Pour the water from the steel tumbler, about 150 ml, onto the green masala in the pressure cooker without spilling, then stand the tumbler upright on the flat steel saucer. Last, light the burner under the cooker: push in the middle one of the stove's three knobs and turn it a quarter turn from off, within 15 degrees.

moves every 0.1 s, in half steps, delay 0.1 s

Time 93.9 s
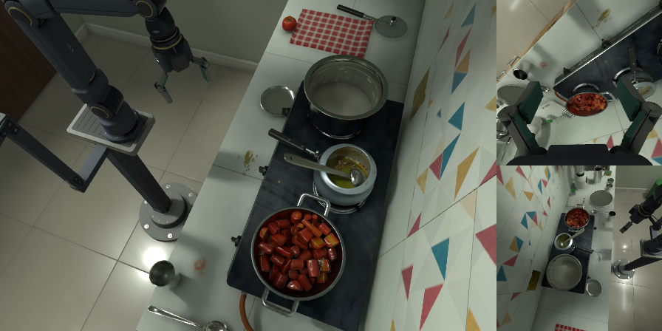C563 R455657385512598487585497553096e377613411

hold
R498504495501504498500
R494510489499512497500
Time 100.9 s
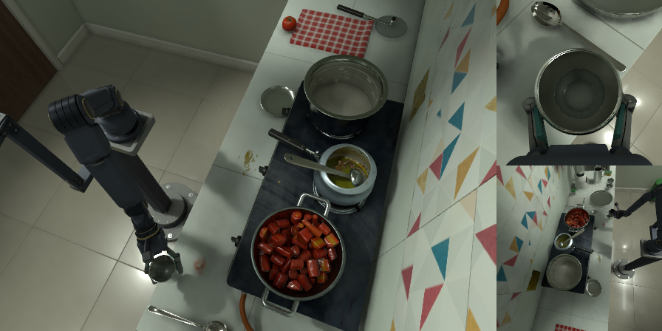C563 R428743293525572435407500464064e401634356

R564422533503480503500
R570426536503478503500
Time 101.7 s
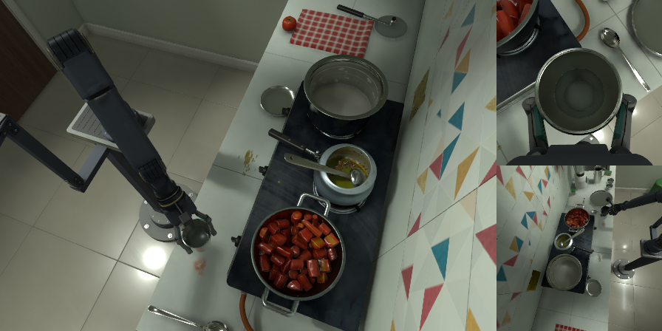C563 R458711309539576448422496437064e403619384

R587444535497476501500
R588448533497476501500
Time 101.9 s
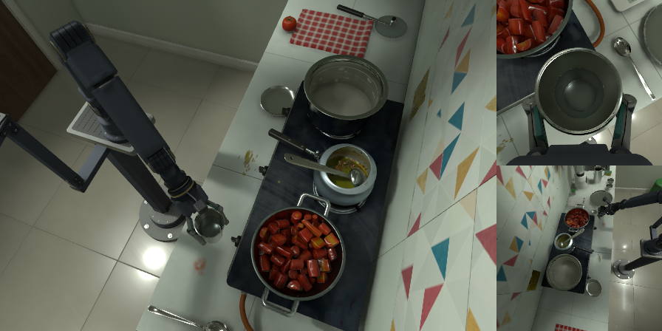C563 R467705313543576451428496431064e404618387

R591452532497476503500
R595458532495474502500
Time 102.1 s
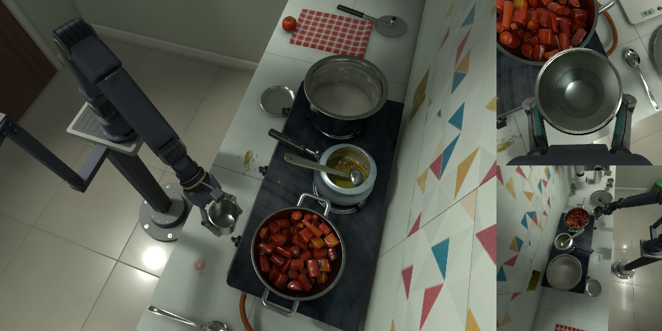C563 R477699317546576454435494424064e405618389

R597464528493474501500
R600468527491472500500
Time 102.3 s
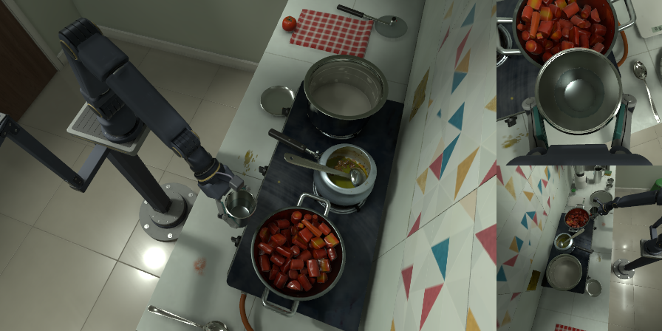C563 R487694320549576458443492419064e408619389

R600472525491472500500
R603476524489470500500
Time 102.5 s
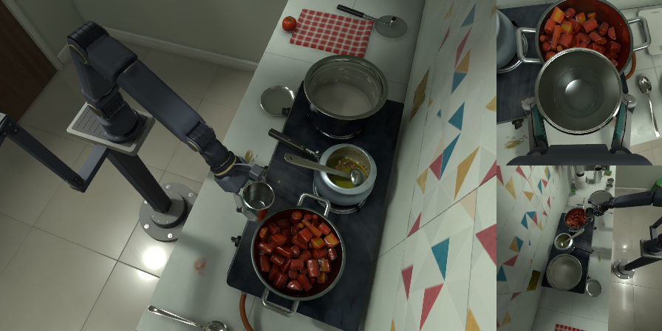C563 R498691324553575461451489413064e412621388

R602480522485470500500
R602486522482470501500
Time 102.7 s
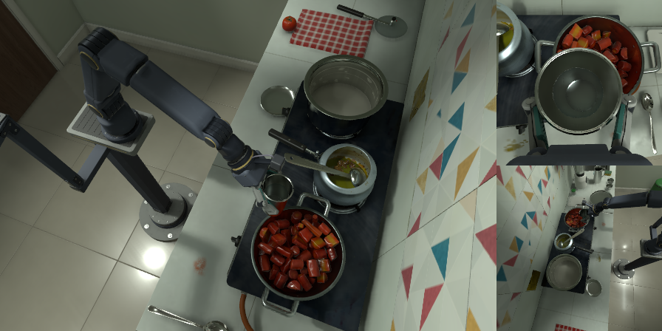C563 R510688326557574464462485409064e417624385

R600492521480470500500
R593498518478472499500
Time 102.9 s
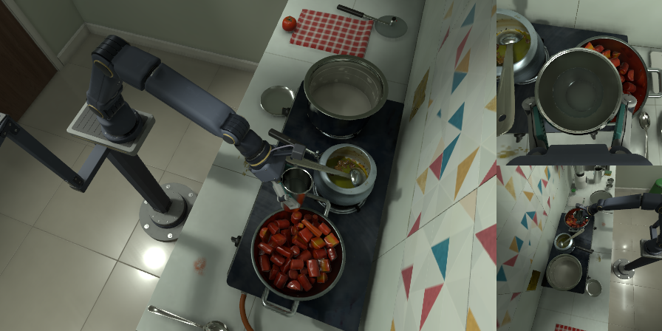C563 R521687329561572466472479406064e423628384

R587502517476474500500
R581504519473476501500
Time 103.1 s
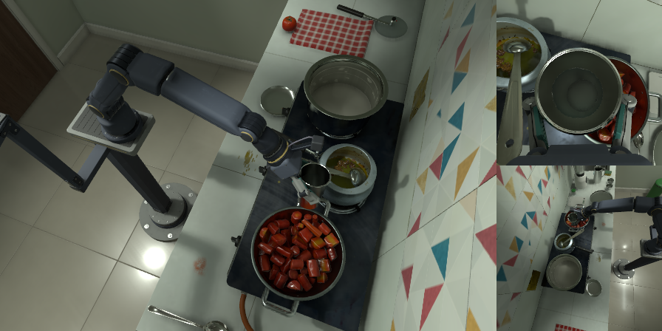C563 R532687331564569467483472406064e429632382

R575508518471476500500
R571512518469478501500
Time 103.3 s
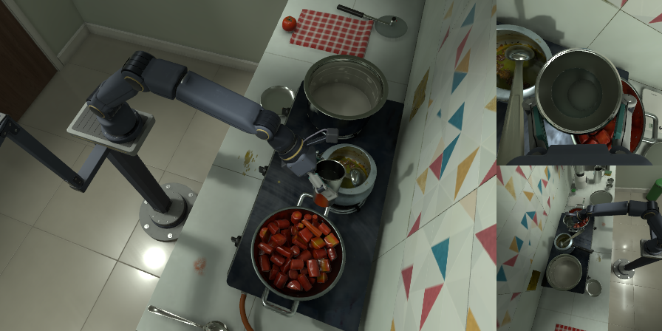C563 R541687333567567467492462408064e435637382

R566514519469480501500
R559514520471482502500
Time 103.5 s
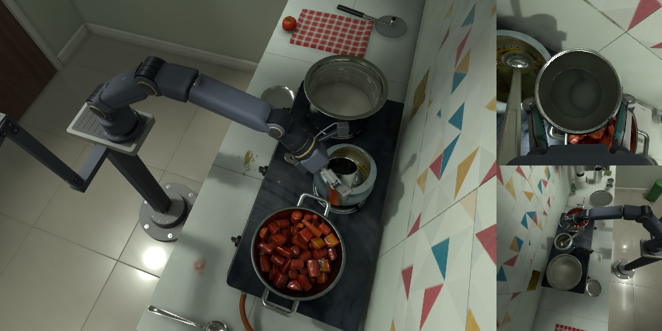C563 R549689336569563465500452412064e441642383

R552514517472486503500
R538510513478490501500
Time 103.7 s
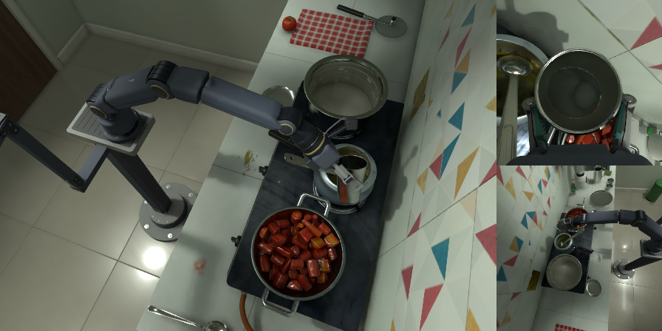C563 R555690338571560463506443418064e445647385

R525506509485492500500
R511502505
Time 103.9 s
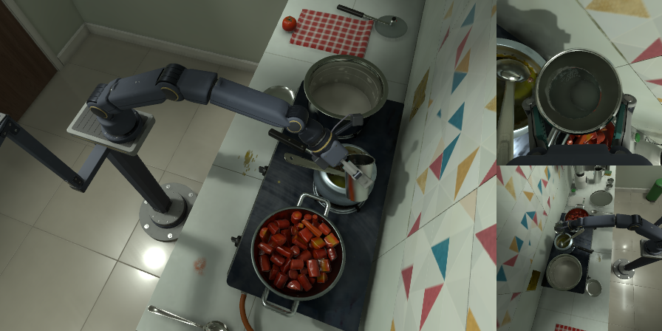C563 R560692340572557461510436424064e449651386

hold
hold
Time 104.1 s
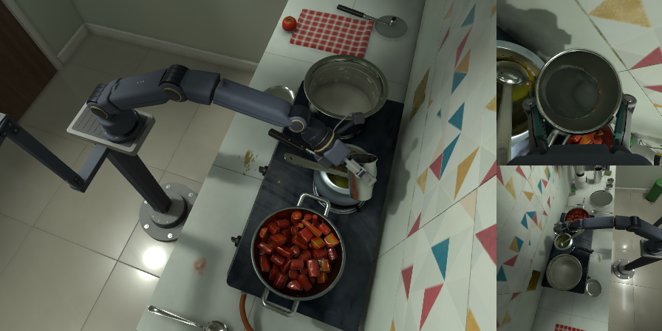C563 R561692340573556461511433426064e450653387

hold
hold
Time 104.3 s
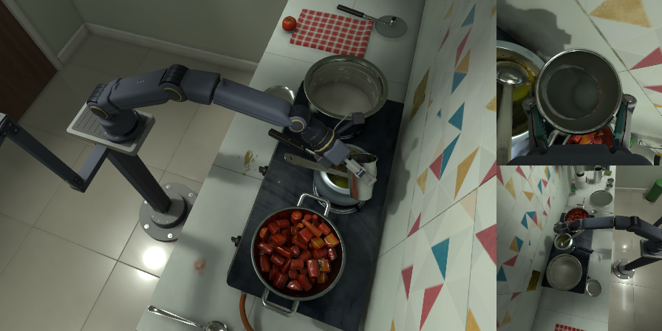C563 R561692340573556461511433426064e450653387

hold
hold
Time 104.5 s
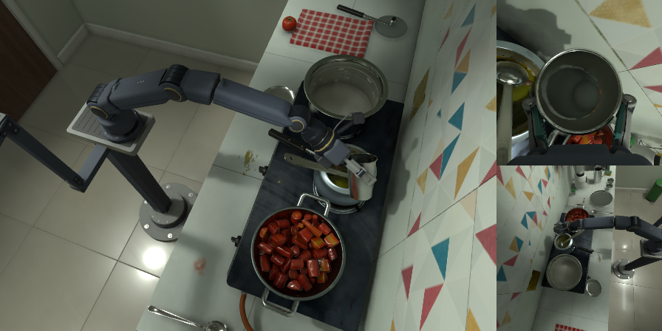C563 R561692340573556461511433426064e450653387

hold
hold
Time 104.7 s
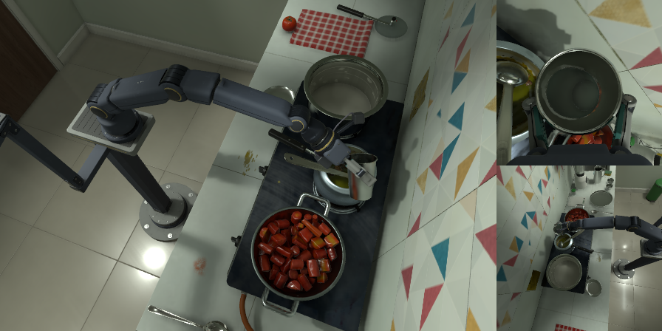C563 R561692340573556461511433426064e450653387

hold
hold
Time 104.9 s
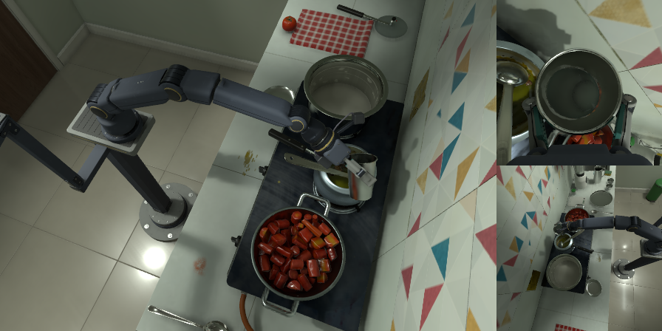C563 R561692340573556461511433426064e450653387

hold
hold
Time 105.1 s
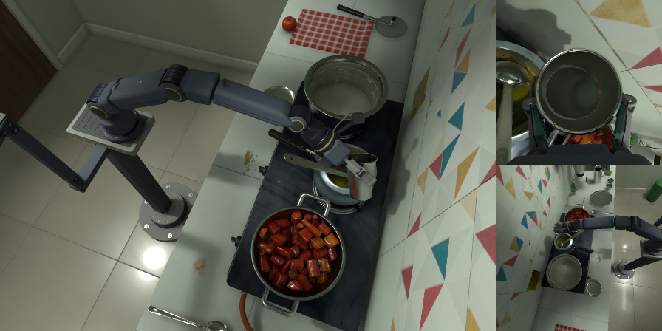C563 R561692340573556461511433426064e450653387

hold
hold
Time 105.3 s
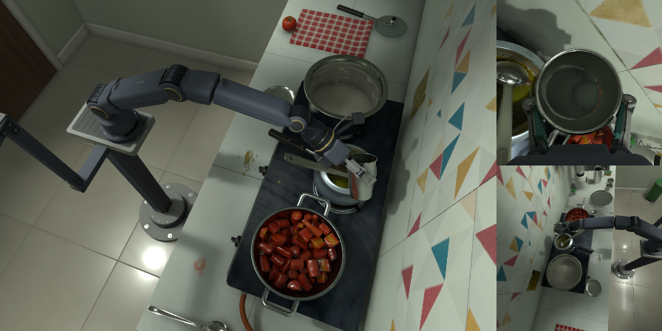C563 R561692340573556461511433426064e450653387

hold
hold
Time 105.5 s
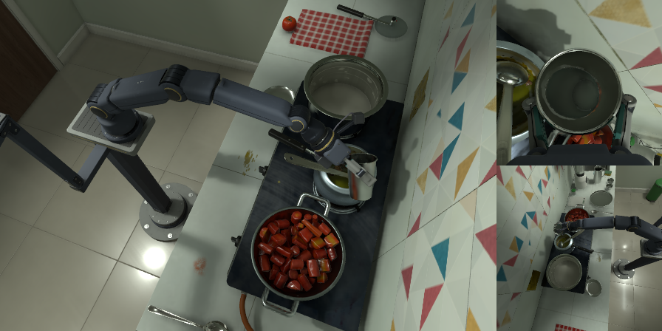C563 R561692340573556461511433426064e450653387

hold
hold
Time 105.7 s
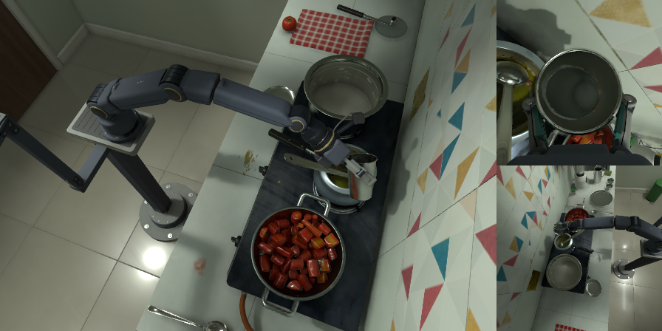C563 R561692340573556461511433426064e450653387

hold
R501502498492494503500
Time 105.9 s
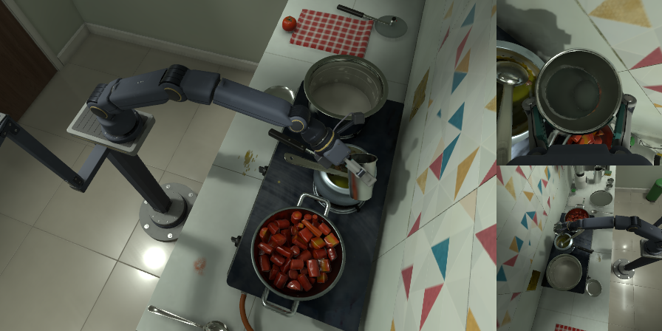C563 R561692340573556461511433426064e450653387

R503504499483488508500
R504508500478486510500
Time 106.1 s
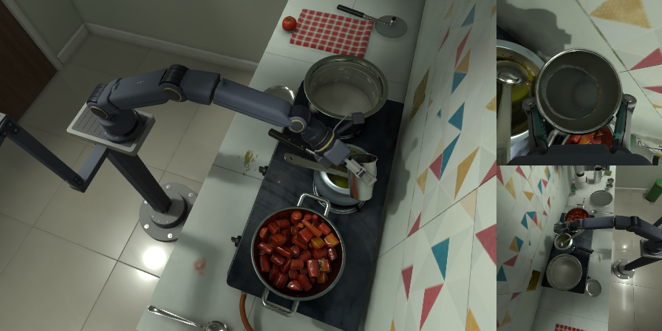C563 R562692340573556461513432428064e450653387

R504510500476484509500
R504510500476484509500
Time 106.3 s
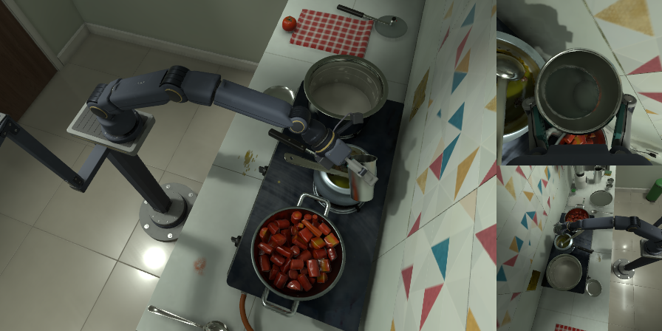C563 R562693340573555460520427435064e450653387

R504508500477486507500
R504508502480488506500
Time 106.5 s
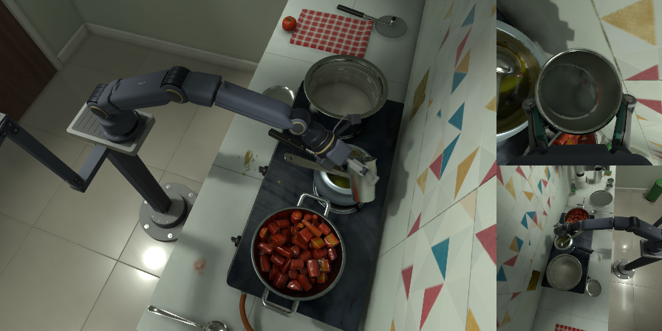C563 R563695340574554460526422443064e450654386

R503506503482488505500
R503504503484490506500
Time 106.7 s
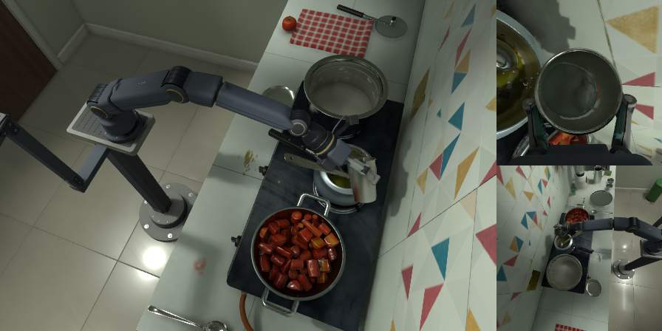C563 R563696340575552459530418451064e451654387

R504502502485490504500
R504502502485490504500
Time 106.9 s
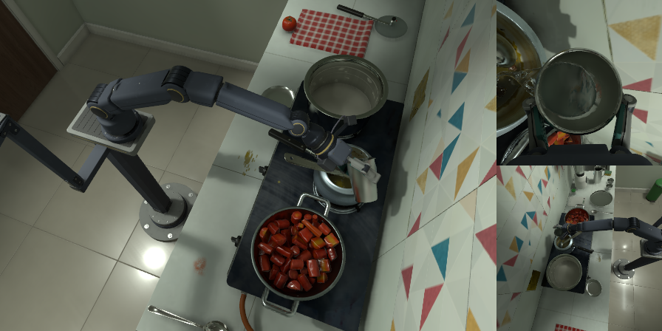C563 R563696341575551459534416458064e451654387

R502502501484492506500
R503502503484492506500
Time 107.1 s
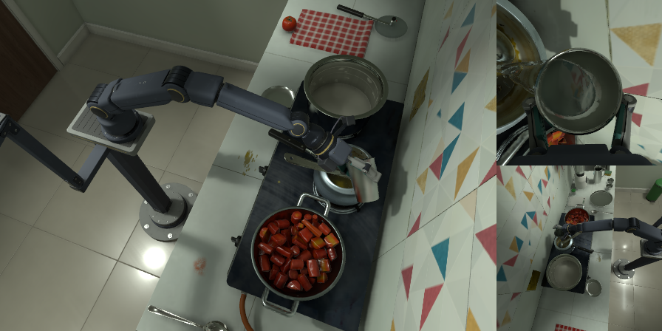C563 R564697341576550459537414464064e451654387

R503502503485492504500
R503500503485492504500
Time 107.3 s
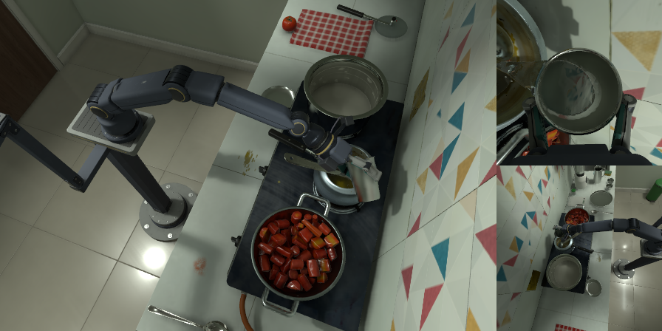C563 R564697341576549458540413471064e451655388

R503500503485490504500
R503502503484490506500
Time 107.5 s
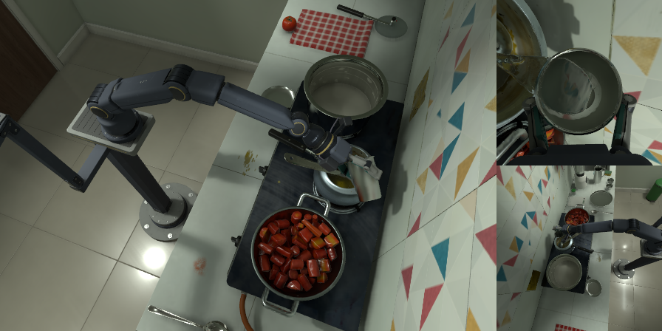C563 R565697341577548458542412477064e451655389

R503500503482492505500
R503498503483492503500
